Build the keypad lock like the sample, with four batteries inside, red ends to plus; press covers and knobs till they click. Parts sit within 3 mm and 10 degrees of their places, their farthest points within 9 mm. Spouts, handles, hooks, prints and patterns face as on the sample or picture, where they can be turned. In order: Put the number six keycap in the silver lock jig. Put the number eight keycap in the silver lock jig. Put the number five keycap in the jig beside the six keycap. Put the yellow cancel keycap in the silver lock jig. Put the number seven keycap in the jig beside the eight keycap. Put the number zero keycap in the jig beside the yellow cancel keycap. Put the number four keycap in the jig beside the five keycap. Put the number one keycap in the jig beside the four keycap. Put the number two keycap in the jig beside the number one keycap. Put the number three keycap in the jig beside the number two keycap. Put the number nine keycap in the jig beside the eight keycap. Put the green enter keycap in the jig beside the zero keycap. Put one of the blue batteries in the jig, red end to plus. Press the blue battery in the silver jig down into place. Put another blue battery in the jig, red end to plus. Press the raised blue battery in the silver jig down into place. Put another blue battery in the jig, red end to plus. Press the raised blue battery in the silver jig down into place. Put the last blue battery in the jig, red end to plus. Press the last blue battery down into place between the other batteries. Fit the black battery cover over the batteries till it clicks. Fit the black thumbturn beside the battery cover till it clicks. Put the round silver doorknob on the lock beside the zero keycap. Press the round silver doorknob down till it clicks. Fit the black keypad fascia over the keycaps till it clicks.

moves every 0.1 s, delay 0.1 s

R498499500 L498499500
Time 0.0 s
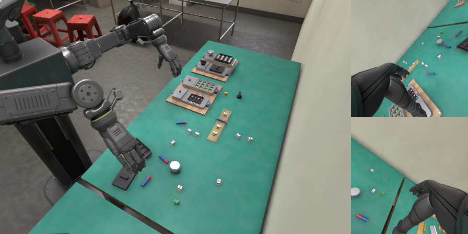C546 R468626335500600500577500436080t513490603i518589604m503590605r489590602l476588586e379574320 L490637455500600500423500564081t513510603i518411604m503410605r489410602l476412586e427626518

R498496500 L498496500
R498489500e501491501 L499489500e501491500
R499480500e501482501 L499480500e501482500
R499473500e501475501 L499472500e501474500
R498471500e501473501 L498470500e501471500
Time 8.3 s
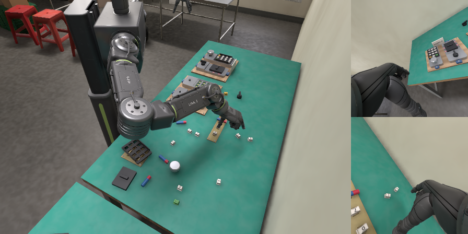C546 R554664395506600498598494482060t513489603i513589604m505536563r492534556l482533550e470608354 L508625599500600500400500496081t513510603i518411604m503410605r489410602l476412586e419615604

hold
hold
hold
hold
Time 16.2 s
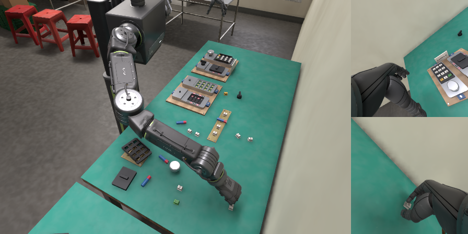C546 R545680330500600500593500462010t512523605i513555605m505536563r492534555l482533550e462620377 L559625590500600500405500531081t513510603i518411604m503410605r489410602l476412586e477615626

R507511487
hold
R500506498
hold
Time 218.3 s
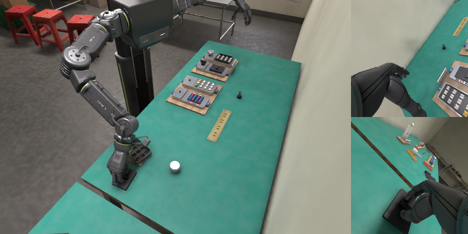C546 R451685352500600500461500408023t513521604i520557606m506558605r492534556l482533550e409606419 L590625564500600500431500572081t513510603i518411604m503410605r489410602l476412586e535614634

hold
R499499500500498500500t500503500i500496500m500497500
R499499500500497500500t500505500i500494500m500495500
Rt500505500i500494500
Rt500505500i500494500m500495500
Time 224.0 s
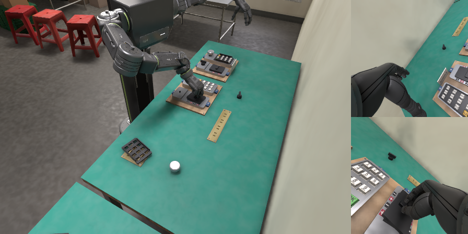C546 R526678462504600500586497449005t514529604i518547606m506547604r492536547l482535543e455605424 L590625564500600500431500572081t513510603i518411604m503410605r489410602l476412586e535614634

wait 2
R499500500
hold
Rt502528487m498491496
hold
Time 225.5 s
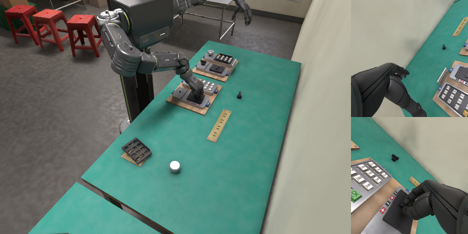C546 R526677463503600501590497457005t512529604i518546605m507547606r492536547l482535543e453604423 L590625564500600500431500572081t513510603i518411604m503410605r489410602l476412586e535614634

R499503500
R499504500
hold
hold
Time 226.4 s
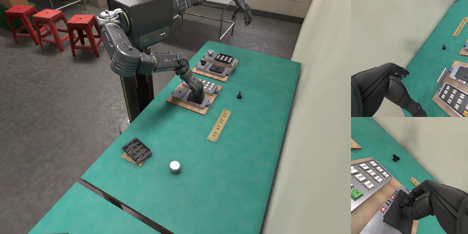C546 R526678463504600501589497454005t511529604i518546605m507548606r492536547l482535543e453605423 L590625564500600500431500572081t513510603i518411604m503410605r489410602l476412586e535614634

R499497500500510500500
R499498500500507500500
R499501500
R499503500
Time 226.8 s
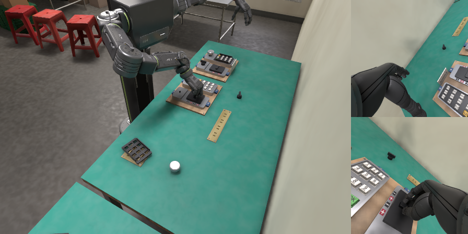C546 R526677463503600501584498447005t511528604i521545605m503547605r492536547l482535543e455606424 L590625564500600500431500572081t513510603i518411604m503410605r489410602l476412586e535614634

R499504500
hold
hold
hold
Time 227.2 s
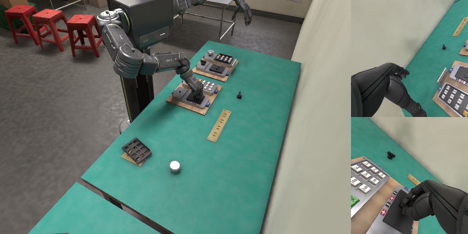C546 R526678463504600501584498446005t511528604i521545605m503547605r492536547l482535543e455607424 L590625564500600500431500572081t513510603i518411604m503410605r489410602l476412586e535614634

hold
R498502500e502499501
R498504500e502500501
R498506500
R498507500
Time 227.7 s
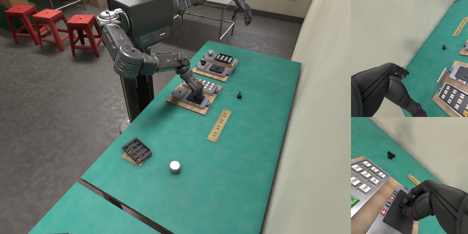C546 R526679463504600501584497446005t511528604i521545605m503547605r492536547l482535543e455606424 L590625564500600500431500572081t513510603i518411604m503410605r489410602l476412586e535614634

R498508500t506529487i494482491
R498510500
R498511500
R498512500t505530486i495486494m501488494
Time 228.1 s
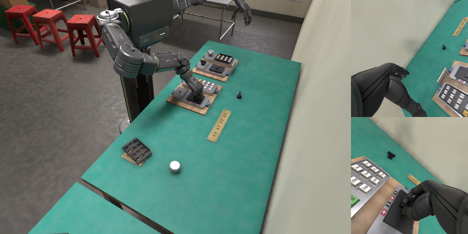C546 R526679463504600501584497446005t511528604i521545605m503547604r492536547l482535543e455607424 L590625564500600500431500572081t513510603i518411604m503410605r489410602l476412586e535614634

hold
R498512499
hold
hold
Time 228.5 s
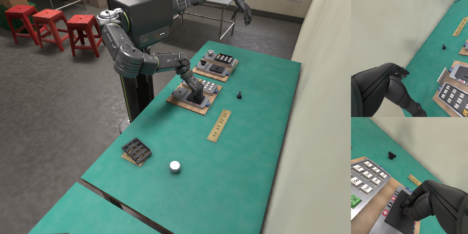C546 R526679464504600501585497447005t509529604i514546605m500547604r492536547l482535543e456607424 L590625565500600500431500572081t513510603i518411604m503410605r489410602l476412586e535614634

R497507497t505523491i502485494m504490495
R497504497t502508498i501496499m502496499
R497501497t500499500i500501500m499500500
R497499498t499499500i500501500m498501500
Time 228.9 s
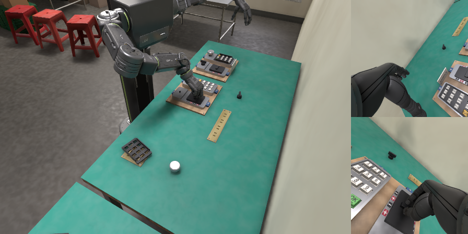C546 R526679463504600501584497447006t509528604i514546606m503548605r492536547l482535543e455607424 L590625564500600500431500572081t513510603i518411604m503410605r489410602l476412586e535614634

Rt499498500i499502500m499502500
R498498499t499498500i499502500m499502500
R498497500t500495500i500508500m500506500r500500501l500500501
R499495500t502495500i502508500m501507500r500499503l501498502
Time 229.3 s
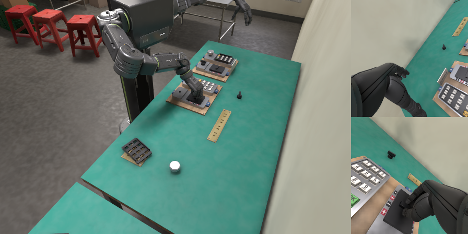C546 R526679463503600501584498446011t510526604i513549606m500550605r492536547l482535543e455607424 L590625564500600500431500572081t513510603i518411604m503410605r489410602l476412586e535614634

R499487500t503497500i504506500m503505500r500497504l500499504
R502479501500499500500i504502500r500499505l500499503e501483499
R516476503500496500500m503500500
R533479507500492501500t501501500i503500499r500500502l500500501
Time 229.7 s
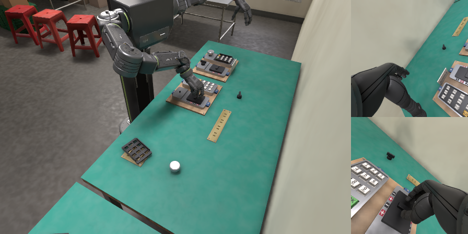C546 R526676463503600501584498446022t512522604i517557606m503557605r492533551l482533547e455605424 L590625564500600500431500572081t513510603i518411604m503410605r489410602l476412586e535614634

R550486509500489501500r500500502l500500501
R559492511499487501500i501500500m501500500l500500501e538495522
R564496512499486500500r500500502l501500502e542498527
R566499513499486500500e542501530
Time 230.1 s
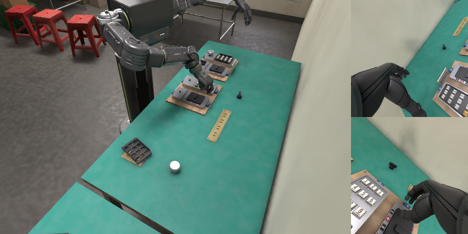C546 R541671465501600501590499457021t513522604i520557605m505556605r492534554l482533548e466600430 L590625564500600500431500572081t513510603i518411604m503410605r489410602l476412586e535614634

R567500513500486500500e542506533
R567500513500486500500l500500501e543509538
R568500513500485499500e540519540
R567502513499486499500e537532544
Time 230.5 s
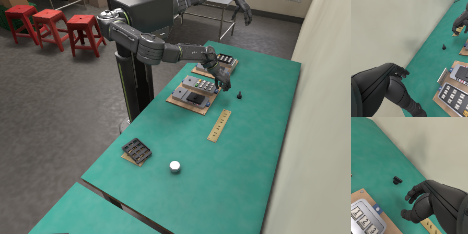C546 R560671469500600501595500469021t513522604i520556605m505556605r492534555l482533550e476601438 L590625564500600500431500572081t513510603i518411604m503410605r489410602l476412586e535614634

R561507512499487499500e533541547
R552513510499489499500e529543550
R534520506e521540542
R517524503500496499500e510533529
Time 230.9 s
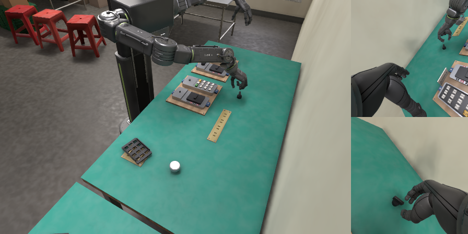C546 R580672473499600500599501484021t513522604i520556605m505556605r492534555l482533550e487612452 L590625564500600500431500572081t513510603i518411604m503410605r489410602l476412586e535614634

R505520501e503523516
hold
hold
hold
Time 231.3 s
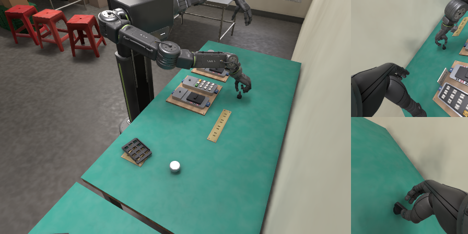C546 R585678473500600500599500487021t513522604i520556605m505556605r492534555l482533550e490620459 L590625564500600500431500572081t513510603i518411604m503410605r489410602l476412586e535614634

hold
hold
R499505500
R499511500
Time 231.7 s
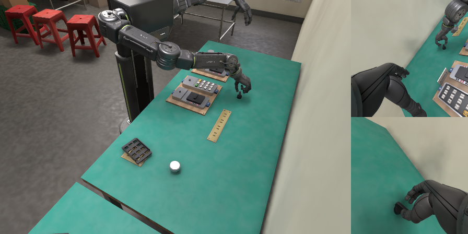C546 R585679473500600500599500487021t513522604i520556605m505556605r492534555l482533550e490621459 L590625564500600500431500572081t513510603i518411604m503410605r489410602l476412586e535614634

R499515500e501514509
R499514500e500515509
R498510500
hold
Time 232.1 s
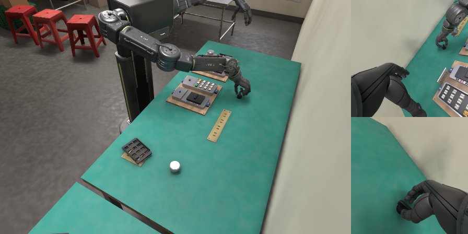C546 R585683473500600500599500487021t513522604i520556605m505556605r492534555l482533550e490624461 L590625564500600500431500572081t513510603i518411604m503410605r489410602l476412586e535614634

hold
hold
hold
R499499500500499500500t500502500i500497500m500498500
R499499500500498500500t500504500i500495500m500495500
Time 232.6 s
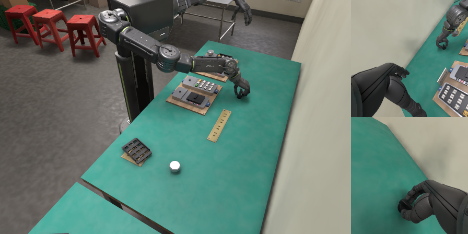C546 R585684473500600500599500487020t513523604i520556605m505556605r492534555l482533550e489625461 L590625564500600500431500572081t513510603i518411604m503410605r489410602l476412586e535614634

Ri500495500
Rt500503500i500495500m500495500
R498499500500499500500t500503500i500495500m500495500
R498497500t500503500i500494500m500495500
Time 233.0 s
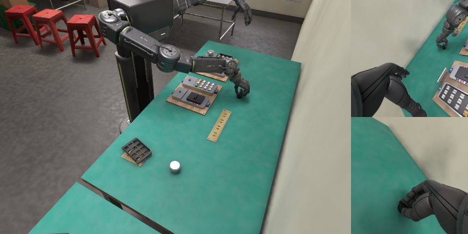C546 R585684473500600500599500489009t513527604i520549606m505550605r492534555l482533550e490625461 L590625564500600500431500572081t513510603i518411604m503410605r489410602l476412586e535614634

R498488500t500503500i500494500m500495500
R496478500500498500500t500503501i500494500m500495500
R482473500500492500500t500501500i500498499m500498500
R467474500500485499500t501512496i498494497m499495497r500500499l500500499
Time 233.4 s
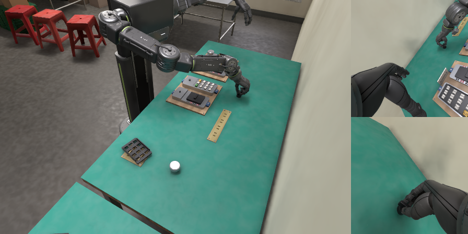C546 R584680474500600500600500492005t513527605i520544606m505546606r492534555l482533550e488623458 L590625564500600500431500572081t513510603i518411604m503410605r489410602l476412586e535614634

R452478500500480500500t503524489i497490495m499491494r500500497l500500498
R444483500500477500500t504530484i496486493m499487491e460494448
R441487500500475500500t504528485m499487492r500500497l501500498
R440490501500474501500t503528486i494484493m499486492l501500498
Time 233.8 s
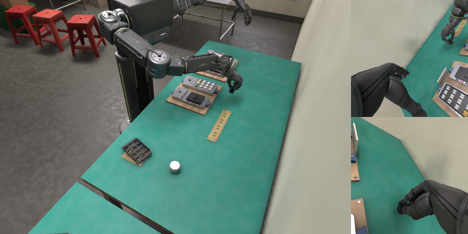C546 R572674473501600500599499511001t513530604i524543605m505546605r492534553l482533548e480622445 L590625564500600500431500572081t513510603i518411604m503410605r489410602l476412586e535614634

R439491501500474501500t504529486i493487494m499485492r500500498
R439491501501474501500t505529485r500500498l500500498
R439491500501474501500
R440491500501474501500i500483492m499487492r500500498l500500498
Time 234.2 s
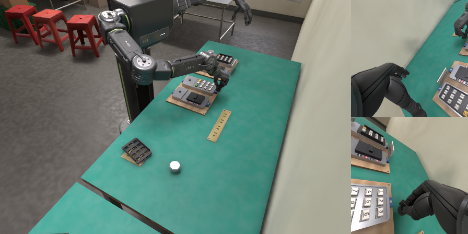C546 R551671473501600499591499541001t514530604i514545606m504543604r492533550l482533546e463620430 L590625564500600500431500572081t513510603i518411604m503410605r489410602l476412586e535614634

R440491501500474501500t503528486m500490494
R440491501500474501500e460492480
R440491501500474501500t500528486r499501499l500501499
R440491501501474501500
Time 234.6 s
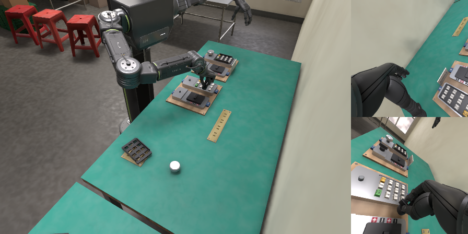C546 R533668474501600499577500564001t515530604i520545606m503543604r492534549l482533544e450619424 L590625564500600500431500572081t513510603i518411604m503410605r489410602l476412586e535614634

R440492500501474501500
R440493500501474501500
R442498500500476501500t501528486m502488493r500501499l500501499
R446504501500479500500
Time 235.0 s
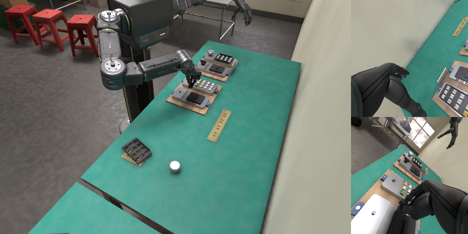C546 R514666474501600499557500582001t514530604i520545606m503544605r491535548l482534543e437618420 L590625564500600500431500572081t513510603i518411604m503410605r489410602l476412586e535614634

R461513501500485501500
R477519501
R490517500501496501500
Rt500528486r500501500
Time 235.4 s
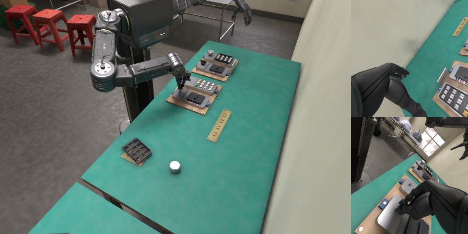C546 R505671474500600500546500589001t514530604i520545606m503544605r492535547l482535543e431620419 L590625564500600500431500572081t513510603i518411604m503410605r489410602l476412586e535614634

hold
hold
hold
R498501500503498500500
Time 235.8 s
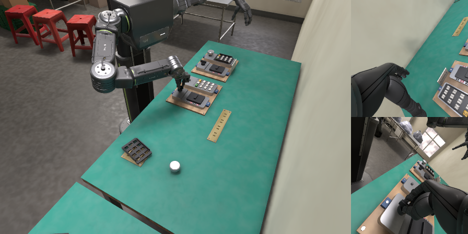C546 R505672474500600500545500589001t512530604i520545606m503544605r492536547l482535543e430621420 L590625564500600500431500572081t513510603i518411604m503410605r489410602l476412586e535614634

R499502500506496499500
R499502500508494499500
R499502500509494499500
R498502501507496499500
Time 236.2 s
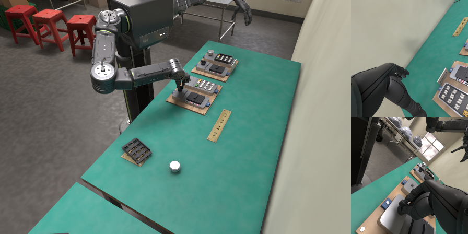C546 R505672474500600507541493591001t512530604i520545606m503544605r492536547l482535543e430623420 L590625564500600500431500572081t513510603i518411604m503410605r489410602l476412586e535614634

hold
hold
hold
R499499500
